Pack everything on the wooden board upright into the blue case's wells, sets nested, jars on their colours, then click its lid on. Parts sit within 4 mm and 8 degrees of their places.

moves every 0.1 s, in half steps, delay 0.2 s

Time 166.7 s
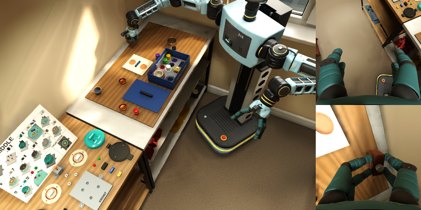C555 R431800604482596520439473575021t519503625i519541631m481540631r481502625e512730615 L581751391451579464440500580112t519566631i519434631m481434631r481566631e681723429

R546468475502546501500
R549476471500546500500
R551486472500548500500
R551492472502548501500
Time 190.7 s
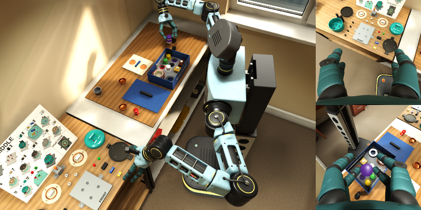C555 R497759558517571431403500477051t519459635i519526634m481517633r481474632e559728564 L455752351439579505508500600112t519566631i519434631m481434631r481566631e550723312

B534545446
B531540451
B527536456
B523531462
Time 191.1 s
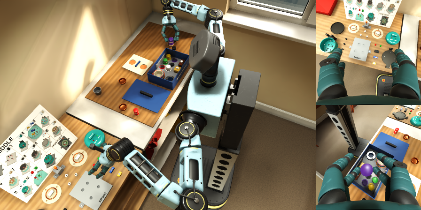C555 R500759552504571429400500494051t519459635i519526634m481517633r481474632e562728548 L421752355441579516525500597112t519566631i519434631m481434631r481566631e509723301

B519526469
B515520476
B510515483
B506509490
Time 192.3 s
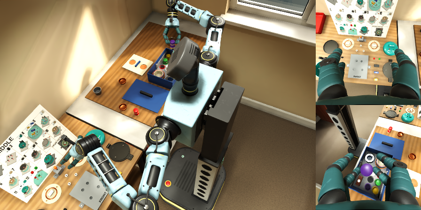C555 R501760546492571430401500511051t519459635i519526634m481517633r481474632e562728533 L391751366444579525541500591112t519566631i519434631m481434631r481566631e473723297

hold
R503504499 L503504499
R501516498e498518499 L501518498e498518499
R501534498e500534500 L501536498e500534500
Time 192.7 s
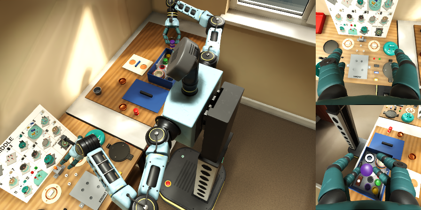C555 R501760546492571430401500511051t519459635i519526634m481517633r481474632e562728533 L391751366444579525541500591112t519566631i519434631m481434631r481566631e473723297

R501552498e500548500 L501552498e500546500
R501558498e500550500 L501558498e502548501
R503558499e500552500 L503558499e502550501
R503554499e500554500 L503554499e500554500
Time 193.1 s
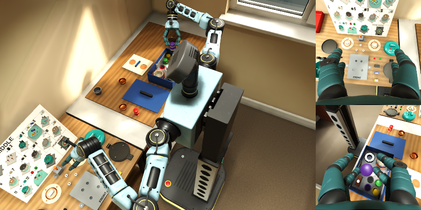C555 R501765546492571430401500511051t519459635i519526634m481517633r481474632e562732533 L391757366444579525541500591112t519566631i519434631m481434631r481566631e473728297

R503550499e500556500 L503552499e498556499
R501550498e500554500 L501552498e498554499
R501548498e498550499 L501548498e498550499
R501544498e498546499 L501544498e500546500
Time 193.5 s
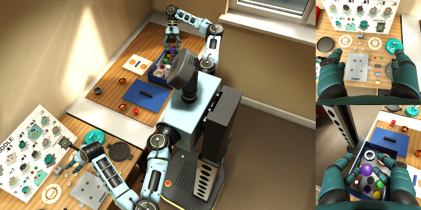C555 R501774546492571430401500511051t519459635i519526634m481517633r481474632e562742533 L391766366444579525541500591112t519566631i519434631m481434631r481566631e473737297

R503536499e498544499 L503536499e497548501
R503522499e498536499 L503524499e496538501
L503510499
hold
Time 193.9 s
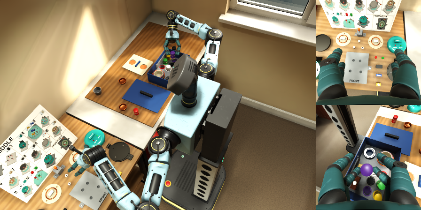C555 R501783546492571430401500511051t519459635i519526634m481517633r481474632e562750533 L391774366444579525541500591112t519566631i519434631m481434631r481566631e473745297

hold
hold
R504504499505492504500
R508506501512484510500
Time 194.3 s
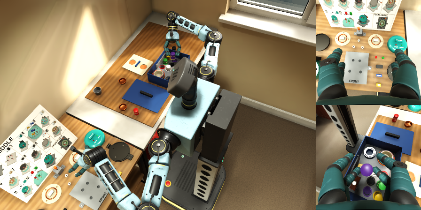C555 R501784546492571430401500511051t519459635i519526634m481517633r481474632e562753533 L391776366444579525541500591112t519566631i519434631m481434631r481566631e473748297

R514508502519476514500
R516510503524472518500
R517510505526468519500
R517510507526466519500
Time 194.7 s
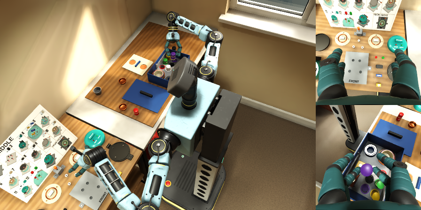C555 R503786547495575434400494501051t519459635i519526634m481517633r481474632e563752533 L391776366444579525541500591112t519566631i519434631m481434631r481566631e473748297

R514510509524464516500
R514508509525464514500
R514508509525462514500
R515506511525462514500
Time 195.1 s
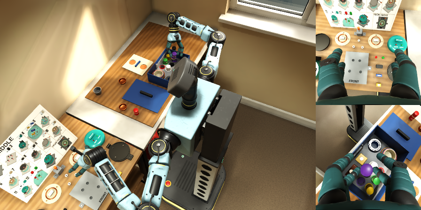C555 R505788548498583444403485482051t519459635i519526634m481517633r481474632e566752532 L391776366444579525541500591112t519566631i519434631m481434631r481566631e473748297

R513506511523462514500
R513504512524462512500
R513504512522462511500
R510504514522460509500
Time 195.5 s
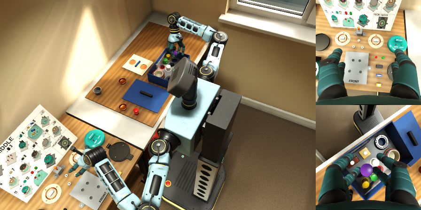C555 R508790551502591459413482455051t519459635i519526634m481517633r481474632e569752531 L391776366444579525541500591112t519566631i519434631m481434631r481566631e473748297

R510504514522460509500
R510502514523460507500
R510502514521460507500
R510500516521460507500
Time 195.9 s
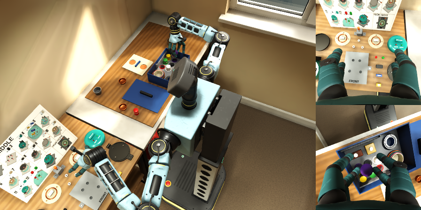C555 R510791554505596472427484433051t519459635i519526634m481517633r481474632e571752530 L391776366444579525541500591112t519566631i519434631m481434631r481566631e473748297

R508500515522460505500
R508500515522458505500
R508500515520458502500
R508498515518458502500
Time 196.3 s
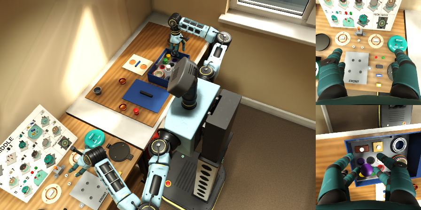C555 R511791557506599486446492416051t519459635i519526634m481517633r481474632e573752529 L391776366444579525541500591112t519566631i519434631m481434631r481566631e473748297

R506498514519458500500
R506498514519458500500
R506498514520458498500
R504496514520458498500
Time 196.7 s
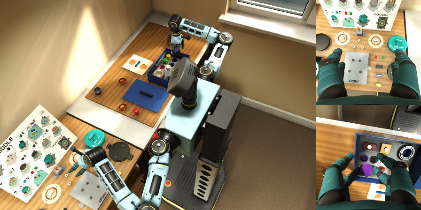C555 R512791560508600500470502405051t519459635i519526634m481517633r481474632e575752528 L391776366444579525541500591112t519566631i519434631m481434631r481566631e473748297

R504496514518458495500
R504496514518458495500
R503498511519458493500
R503498511519458493500
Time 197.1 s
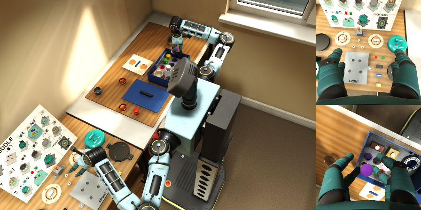C555 R512791563508599512492512401051t519459635i519526634m481517633r481474632e577751527 L391776366444579525541500591112t519566631i519434631m481434631r481566631e473748297

R501496511518458491500
R501496511518458491500
R501496511516458488500e509506497
R499498510516458488500
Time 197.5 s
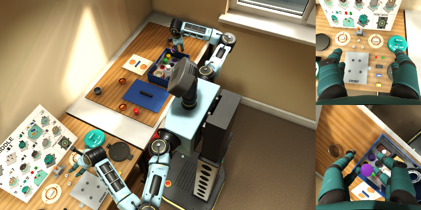C555 R513790566507596526522524405051t519459635i519526634m481517633r481474632e579751526 L391776366444579525541500591112t519566631i519434631m481434631r481566631e473748297

R499498508516458488500
R498498508516460488500
R498496506517460486500
R498496506516460484500
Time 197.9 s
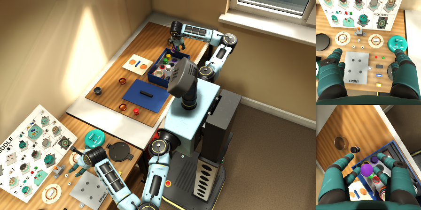C555 R512790568506593536544529415051t519459635i519526634m481517633r481474632e580752525 L391776366444579525541500591112t519566631i519434631m481434631r481566631e473749297

R496498505516458484500
R496498505516460484500
R495500503516460484500
R495500503514460481500
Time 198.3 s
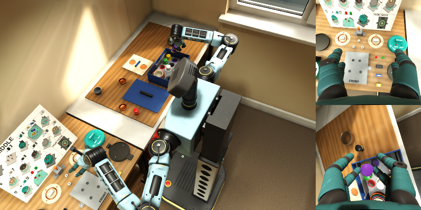C555 R511790570504588547568532434051t519459635i519526634m481517633r481474632e582752524 L391776366444579525541500591112t519566631i519434631m481434631r481566631e473749297

R494500500514460481500
R494500500515462480500
R494500498515462480500e508504496
R494500498515462480500
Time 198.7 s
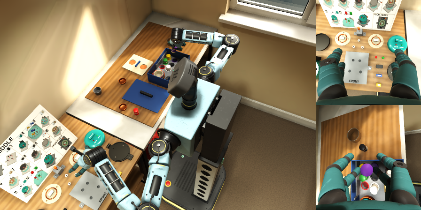C555 R510790571501583555585528456051t519459635i519526634m481517633r481474632e583751523 L391776366444579525541500591112t519566631i519434631m481434631r481566631e473749297

R492500498515462480500
R491502495515462480500
R491502495515462478500
R492502493514462477500
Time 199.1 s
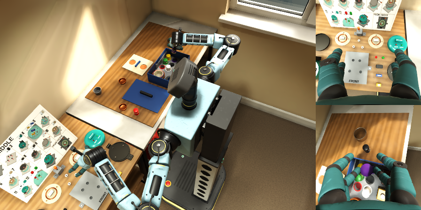C555 R508790571498578563596519479051t519459635i519526634m481517633r481474632e585751522 L391776366444579525541500591112t519566631i519434631m481434631r481566631e473749297

R492502493513466479500
R492500493512470481500
R494500494509478486500
R497500497506484489500
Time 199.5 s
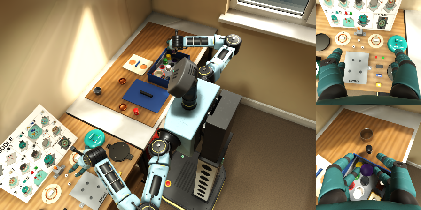C555 R507790570493573568600507502051t519459635i519526634m481517633r481474632e586751521 L391776366444579525541500591112t519566631i519434631m481434631r481566631e473749297

R499500497
hold
hold
hold
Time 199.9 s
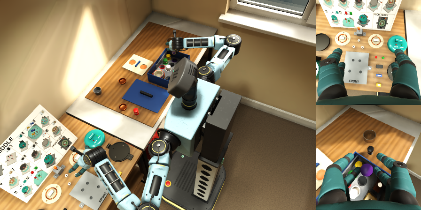C555 R506791569492571570599500512051t519459635i519526634m481517633r481474632e586750521 L391776366444579525541500591112t519566631i519434631m481434631r481566631e473749297

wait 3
Rt500488499i500503499
Ri500507501
Rt500488498
Rt500490498i500507500
Ri500507500
Rt500494499i500507500
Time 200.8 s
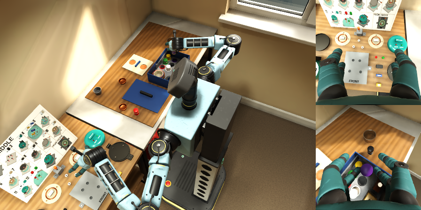C555 R506791569492571570599500512067t519448634i519531635m481517633r481474632e586750521 L391776366444579525541500591112t519566631i519434631m481434631r481566631e473749297

Rt500495499i500507500
Rt500496499i500507499
hold
hold
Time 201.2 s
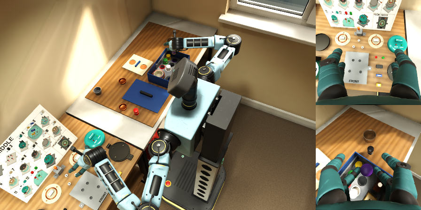C555 R506791569492571570599500512084t519439632i519539635m481517633r481474632e586750521 L391776366444579525541500591112t519566631i519434631m481434631r481566631e473749297

Rt500497500i500507499
Ri500507499
Ri500507499
Ri500506499
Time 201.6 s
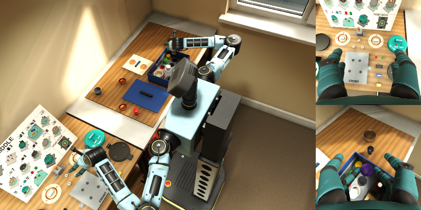C555 R506791569492571570599500512093t519436631i519545634m481517633r481474632e586750521 L391776366444579525541500591112t519566631i519434631m481434631r481566631e473749297

hold
Ri500503500
Ri500503500
hold
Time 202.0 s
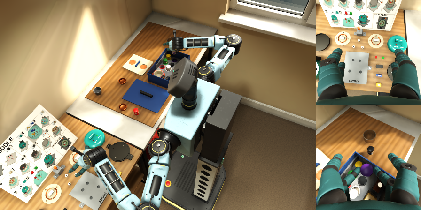C555 R506791569492571570599500512101t519434631i519552633m481517633r481474632e586750521 L391776366444579525541500591112t519566631i519434631m481434631r481566631e473749297

hold
Ri500503500
hold
Ri500503500
Ri500503500
Ri500503500
Ri500503499
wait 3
R502500501503500499500
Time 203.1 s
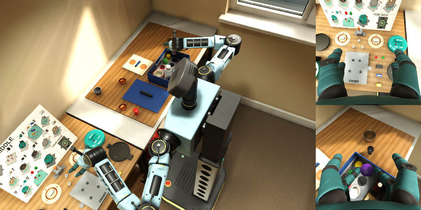C555 R506791569492571570599500512111t519434631i519561632m481517633r481474632e586750521 L391776366444579525541500591112t519566631i519434631m481434631r481566631e473749297

R504502501
R503504503
R504506501
R502522501
R503542499
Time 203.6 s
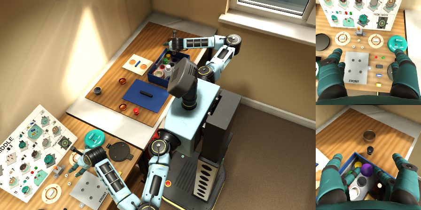C555 R506791570492570571599500512111t519434631i519562632m481517633r481474632e586750521 L391776366444579525541500591112t519566631i519434631m481434631r481566631e473749297

R503560499
R503568499
R501566498
R501556498
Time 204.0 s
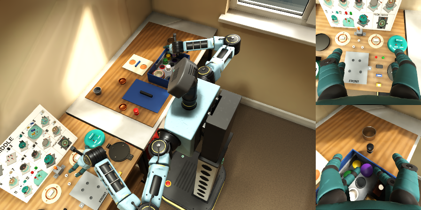C555 R506799570492570571599499511111t519434631i519562632m481517633r481474632e586750521 L391776366444579525541500591112t519566631i519434631m481434631r481566631e473749297

R501544498
R503534499
R503528499
R503522499
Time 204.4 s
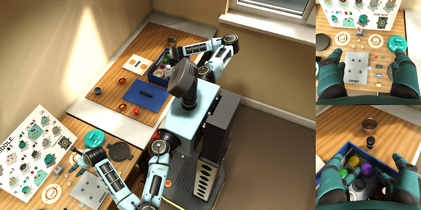C555 R506809570492570571599499512111t519434631i519562632m481517633r481474632e584751522 L391776366444579525541500591112t519566631i519434631m481434631r481566631e473749297

R501514498
hold
hold
hold
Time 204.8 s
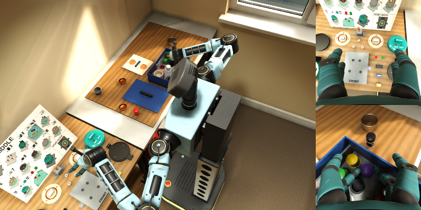C555 R506812570492570571599499512111t519434631i519562632m481517633r481474632e583751523 L391776366444579525541500591112t519566631i519434631m481434631r481566631e473749297

Ri500501500m500502500r500496500
Rm500503500r500495500
Rm500504500r500495500
Ri500501500m500502500r500498500
Ri500502500m500499500r500501500
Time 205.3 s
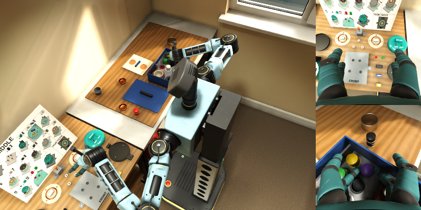C555 R506812570492570571599499512112t519434631i519563632m481519633r481471632e583751523 L391776366444579525541500591112t519566631i519434631m481434631r481566631e473749297

hold
Ri500502500r500501500
Rm500500499r500500499
Rm500501499
Rr500499499
Rm500500499
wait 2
R502472501e509504497
R502446501
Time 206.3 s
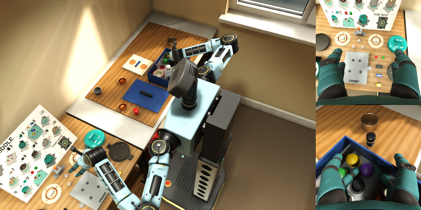C555 R506812570492570571599499512112t519434631i519566632m481519631r481470631e583751523 L391776366444579525541500591112t519566631i519434631m481434631r481566631e473749297

R500422500
R499414496500498500500
R494410486496492499500
R482414469492486499500
